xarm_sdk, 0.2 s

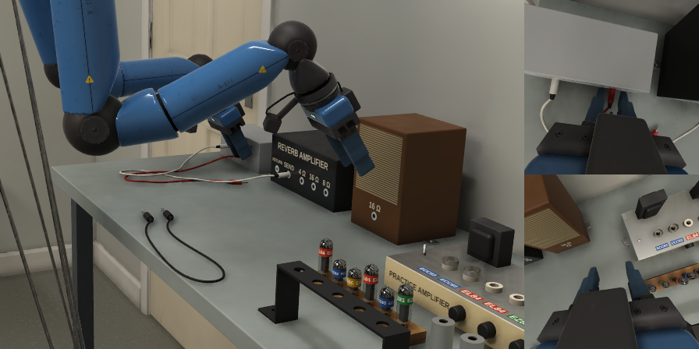R 494 -341 1048, 54 -8 -84, -15 -99 0, 50. L 615 294 906, 50 0 -87, 1 -100 0, 27. Base. Camera -308 -1471 1392, 47 84 -26, 88 -48 4
right.set_servo_cartesian([494.2, -341.1, 1047.6, -179.9, -33.0, -8.9])
right.set_gripper_position(452)
left.set_servo_cartesian([615.3, 294.1, 905.7, -180.0, -29.9, 0.5])
left.set_gripper_position(247)
base.move(0.0, 0.0, 0.0)

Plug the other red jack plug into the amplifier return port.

right.set_servo_cartesian([494.6, -341.1, 1047.3, -179.9, -33.0, -8.9])
left.set_servo_cartesian([610.7, 292.9, 911.5, -180.0, -29.9, 0.5])
